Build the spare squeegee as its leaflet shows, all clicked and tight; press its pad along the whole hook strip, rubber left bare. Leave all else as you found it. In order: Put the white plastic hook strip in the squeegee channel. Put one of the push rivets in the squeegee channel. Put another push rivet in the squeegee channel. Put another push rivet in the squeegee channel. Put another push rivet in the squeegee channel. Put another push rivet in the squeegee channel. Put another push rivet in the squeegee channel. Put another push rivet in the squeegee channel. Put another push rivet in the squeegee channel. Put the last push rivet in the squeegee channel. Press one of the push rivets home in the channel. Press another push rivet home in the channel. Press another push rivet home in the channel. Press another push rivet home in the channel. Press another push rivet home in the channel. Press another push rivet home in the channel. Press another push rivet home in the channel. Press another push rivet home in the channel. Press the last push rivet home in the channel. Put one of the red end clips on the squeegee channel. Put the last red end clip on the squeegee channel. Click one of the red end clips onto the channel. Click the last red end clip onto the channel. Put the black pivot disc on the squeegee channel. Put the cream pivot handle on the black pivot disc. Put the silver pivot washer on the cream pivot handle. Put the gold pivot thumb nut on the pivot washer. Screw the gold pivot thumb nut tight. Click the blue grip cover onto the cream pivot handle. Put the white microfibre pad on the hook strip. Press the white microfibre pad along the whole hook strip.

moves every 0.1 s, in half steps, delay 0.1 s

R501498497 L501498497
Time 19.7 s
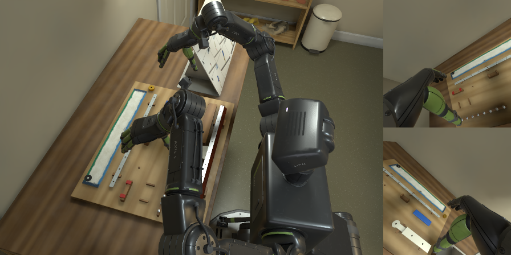C553 R496675450500600500401500514096t515488623i521606624m504606625r487607622l472604602e571673477 L478675368500600500599500487096t515512623i521394624m504394625r487393622l472396602e505646290

Lm500502500
Li498500500m500519499r500511501l500502501
Li496500500m500544485r500542494l502524507
Li495500500m502555462r502563467l506554496
Lm502541456r503551448l507561468
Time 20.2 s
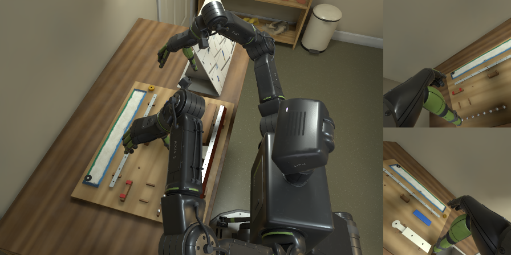C553 R496676450501600500401500514096t515488623i521606624m504606625r487607622l472604602e571673477 L478675368501600500599499487085t515512623i518395624m504428617r487423620l473411608e505646290

Li498500500m502517469r502523457l505538455
Ll501510466
Lm500501494l500499484
Lm500500496r500500498
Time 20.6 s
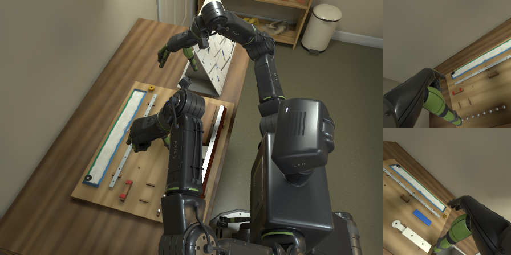C553 R496676450501600500401501514096t515488623i521606624m504606625r487607622l472604602e571673477 L478675368501600500599499487072t515512623i515395624m506456578r490461571l478461564e505646290

Rm500498500 Lr500499496l501500496
Ri498500500m500481499r500489501l500498501 Lr500500498
Ri496500500m500456485r500458494l502476507 Lr500500498
Ri495500500m502445462r502437467l506446496 Lr500500499
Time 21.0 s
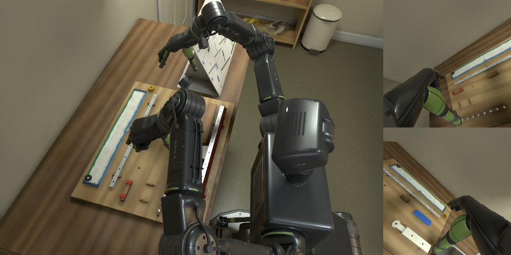C553 R496676450501600500401501514096t515488623i520606624m504594625r487599622l472602603e571673477 L478675368501600500599499487072t515512623i515394624m506456575r490460568l479461559e505646290

Rm502459456r503450448l507439468
Ri498500500m502483469r502477457l505462455
Rl501489465
Rm500499494l500500486
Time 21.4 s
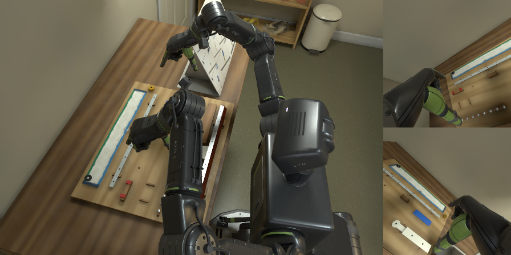C553 R496676450500600500401500514072t515488623i516605624m506544579r490540572l479538570e571673477 L478675368501600500599499487072t515512623i515394624m506456575r490460567l479461559e505646290

Rt500501500i500499500m500500496r500501495l500501494 Lt500499500i500501500
R494500492t500512501i500489501m500500497 L495502494t500488501i500511501
R483506481t500514501i500488501 L487506486t500488501i500512501
R465514465t500513499i500485495 L472514476t500487499i500515495
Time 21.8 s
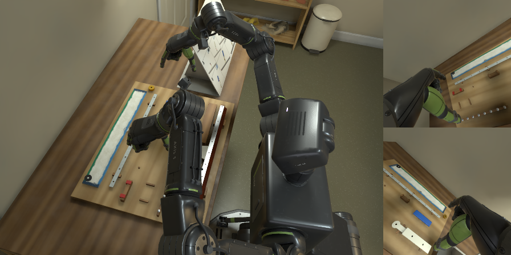C553 R495676449501600500401501514057t515498624i516595625m506544575r490540566l478539560e570673477 L476676367500600500599500487057t515503624i515404625m506456575r490460567l479461559e504646289

R447520451t500511493i500486488 L456520465t500489493i500514487
R435526444t500513485i500487483 L444528459t500487486i500514484
R428530438t501511485i501490488 L439530453t501489484i501511488
R428532436t501511489i501495494 L436532450t501488489i500503495
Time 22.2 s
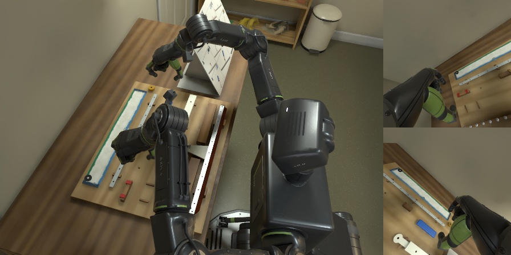C553 R481682437501600500401501514032t516514611i516577609m506544575r490540566l478539560e560668473 L465682359501600500599499487032t516487612i516423609m506456575r490460567l479461559e501652281

R428532436t501506495i501497499e443478471 L436532450t500495495i500502499
R428530438t500505498l501500499e441478465 L437532452i500503500
R428528436t500507498i500494498m500500498r500500498l501500498e437482462 L437532452t500498499i500503499m500500499r500499499
R429530435t500502499i500496499m500500499r500500499l500500499 L436532450t501491498i502509497m500500497r500500497l500500498
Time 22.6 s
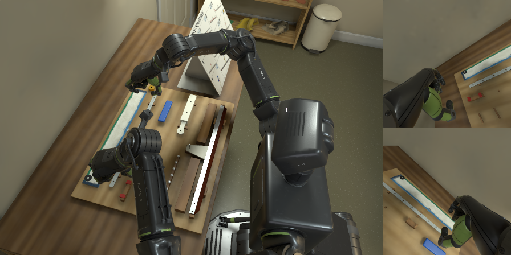C553 R465689424501600500401501514022t516522606i517573607m506544574r490540566l479539559e546664466 L451690348501600500599499487024t516481607i516427608m506456574r490460567l479461559e498659274

R428530436t500507498i501491497m500500497r500500497l500500498 L434530451t500497499i500504499m500500499r500500499l499500500
R428530436t500498500i500499500m500500501r500500501l500500501 L436532450t501493498i501508498m500500498r500500497l500500498e496526476
R428530436499500503500t500497501i499503501 L436532450500502500500t500503501i499496502m500500502r500500501l500500502
R430530437 L436530450
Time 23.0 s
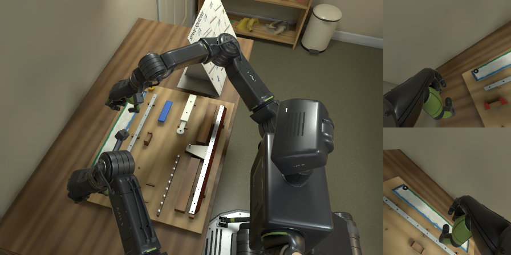C553 R451696412501600500401501514016t516525605i517568606m506544573r490540565l479539559e535663458 L438696339501600500599499486015t517474605i518433606m506456572r490460564l478461558e497664270

R430530437i499503501 L437532452
R432528441i500501501 L441530456
R438526445 L448526462
R452520456 L463518471
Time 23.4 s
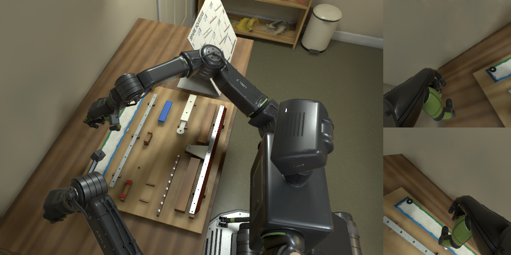C553 R435703399501600500401501514022t516522606i517572608m506544574r490540566l479539560e522664444 L424703329502600500599498486021t516478606i517428608m506456575r490460566l478461560e495670267

R467514471 L476512480
R483504486 L489504490
R496500495 L497500497
hold
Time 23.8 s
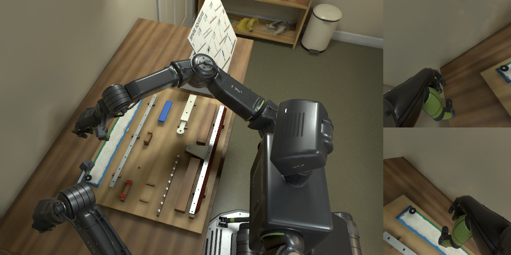C553 R429705393500600500401500514022t516522606i517572608m506544574r490540566l479539560e515666435 L419706325501600500599499486021t517478606i517428608m506456575r490460566l478461560e494673267

hold
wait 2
L503496501
R505496502 L504494500
hold
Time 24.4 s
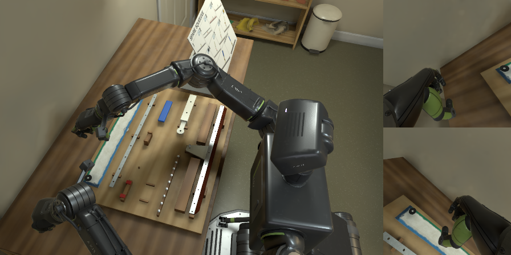C553 R429705393500600500401500514022t516522606i517572608m506544574r490540566l479539560e515666435 L419706325501600500599499486021t517478606i517428608m506456575r490460566l478461560e494673267

hold
L503498501
hold
B499499499
B495492496
B488480490
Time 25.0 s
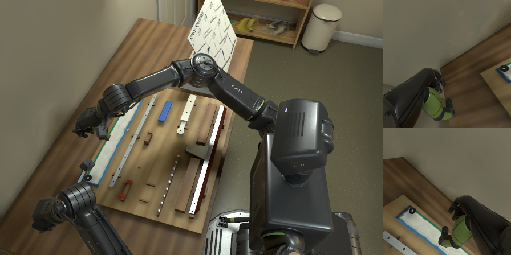C553 R429705394500600500401500514022t516522606i517572608m506544574r490540566l479539560e516666436 L419706325501600500599499486021t517478606i517428608m506456575r490460566l478461560e494673267

B481468484
B475458479
B471451476
B469449475
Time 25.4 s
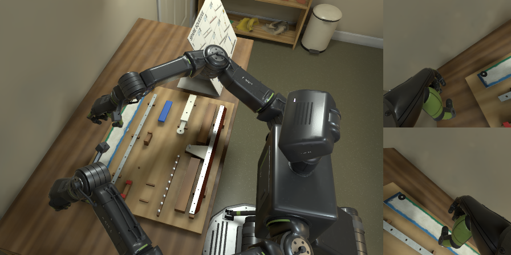C553 R443705415500600500402500520022t516522606i517572608m506544574r490540566l479539560e535666457 L430706348501600500598499480021t517478606i517428608m506456575r490460566l478461560e503673289

B470452476
B474458479
B480468484
B488480490
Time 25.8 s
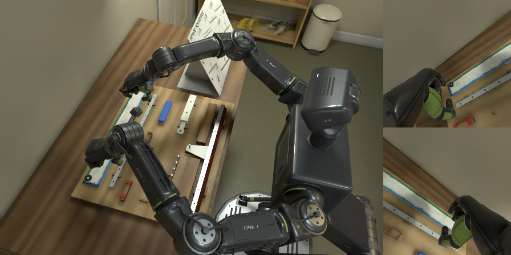C553 R464705443500600500403500526022t516522606i517572608m506544574r490540566l479539560e555666475 L446705376501600499597499474021t517478606i517428608m506456575r490460566l478461560e513673310

B496492496
hold
hold
hold
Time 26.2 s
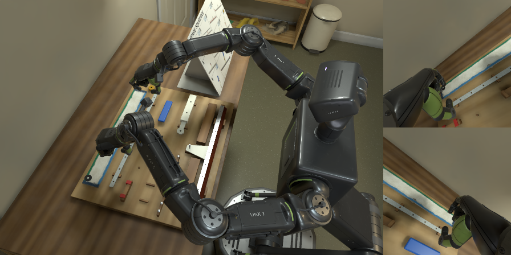C553 R467705447500600500404500527022t516522606i517572608m506544574r490540566l479539560e557667476 L448706380501600499596499473021t517478606i517428608m506456575r490460566l478461560e514673312

hold
hold
hold
hold
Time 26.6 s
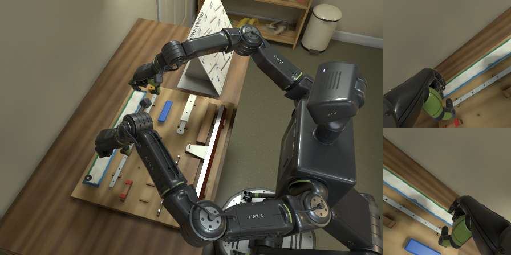C553 R467705447500600500404500527022t516522606i517572608m506544574r490540566l479539560e558666477 L448705380501600500596499473021t517478606i517428608m506456575r490460566l478461560e514673312

hold
hold
hold
R503508501e499512498 L503508501e499512503
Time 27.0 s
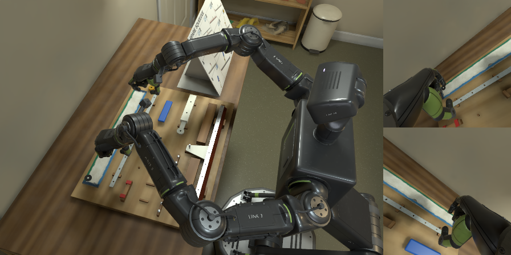C553 R467705446500600500404500527022t516522606i517572608m506544574r490540566l479539560e558666477 L448706380501600500596499473021t517478606i517428608m506456575r490460566l478461560e514673312

R503526501e499530498 L502526499e499530503
R503542501e497546499 L502542499e499544503
R502548499e498550501 L502548499e498548501
R502548499e498546501 L503546501e498546501
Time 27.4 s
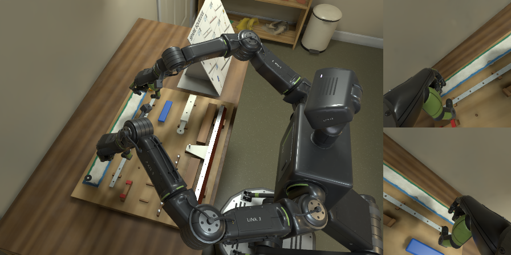C553 R467712447500600500404500527022t516522606i517572608m506544574r490540566l479539560e558672477 L448713380501600500596499473021t517478606i517428608m506456575r490460566l478461560e514679312

R503540501e499542498 L503540501e498542501
R503526501e498536496 L502526499e500536504
Re498520496 L502510499
hold
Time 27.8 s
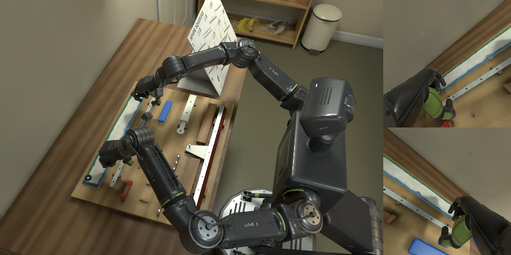C553 R467720447500600500404500527022t516522606i517572608m506544574r490540566l479539560e558682477 L448721380501600500596499473021t517478606i517428608m506456575r490460566l478461560e514688312

hold
hold
hold
R503512501t501505500i501495500 L503510497t501495500i501505500
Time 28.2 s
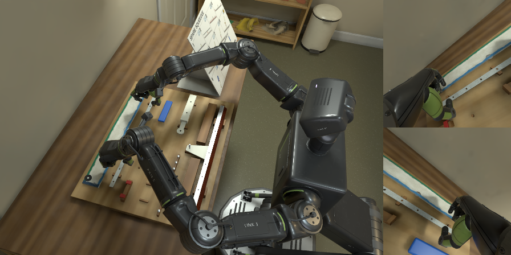C553 R467720446500600500404500527022t516522606i517572608m506544574r490540566l479539560e558681477 L448721380501600500596499473021t517478606i517428608m506456575r490460566l478461560e514688312

R503524501 L501522493
R502536504i500495500 L500532491i501505500
R501540502i500497500 L500536489t500498500
R501534502t500501500 L501530493
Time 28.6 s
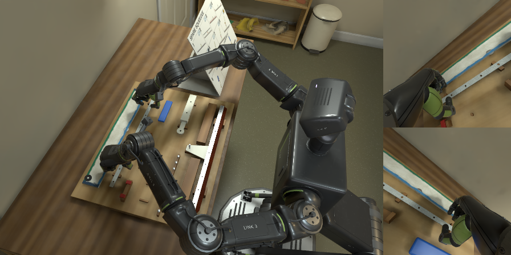C553 R467726447500600500404500527014t517526606i517567608m506544574r490540566l479539560e557683478 L448726379501600500596499473014t517474606i518433608m506456575r490460566l478461560e514690310

R503522501t500499500 L502522495t500501500
R503516501t500501499i501496498m500500499r500500499l500500499 L504514498t500499499i500505498m500500499r500500499l501500499
R503514501t500501500i500499500m500499500r501500500l501500500 L503512501t500499500i500501500m500501500r500499500l501500500
Rt500503499i500497499m500500499r500500499 L503506501t500497499i500503499m500500499r500500499l500500499
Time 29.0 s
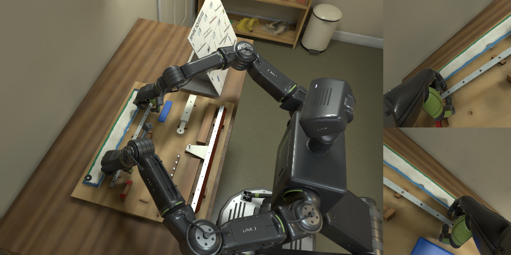C553 R467731447500600500404500527012t517527606i518564607m506544574r490540566l478539559e557686479 L448731378501600500596499473012t517473606i518436607m506456574r490460566l479461560e514693308

Rt500500501i499502501m500500501r500500501l500500501 L502502499t500500501i500498501m500500501r500500501l500500501
R502498499 L502498499l501500500
Rm500500501 Ll501500500
Rt500505500i500495500 Lt500495500i500505500
R503496501i501495500 L503496501
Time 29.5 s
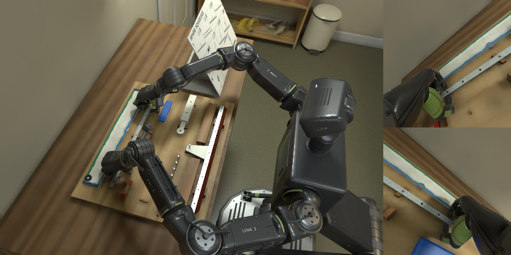C553 R466732447500600500404500527012t517528607i517566608m506543574r490540566l478539560e557686480 L448732378501600500596499473012t517472607i518434608m506456575r490460566l479461560e514694308

R503494501i501495500 L502494499i500505500
Rt500502500i501495500 Li500505500
Ri500495500 Lt500499500i500505500
Rt500502500i500495500 Lt500498500i501505500
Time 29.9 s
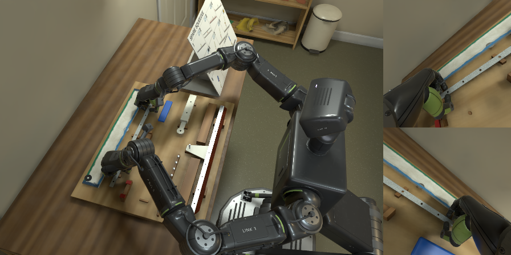C553 R467732447500600500404500527003t517533606i519559608m506543574r490540566l478539560e557686480 L448731378501600500596499473003t517467607i518441608m506457575r490460566l479461560e514694308

Rt500501500i500499500
Rt500501498i500498498m500500499r500500499l501500499 Lt501499498i501502498m500500499r500500499
R502498499t501502498i501496497m500500497r500500497l501500497 L503498501t501497497i501504497m500500497r500500497l500500497
R502492499 L503492501
R502482499t501504498i501495498m500500497r500500497l501500497 L503482501t500496498i500505498m500500497r500500497
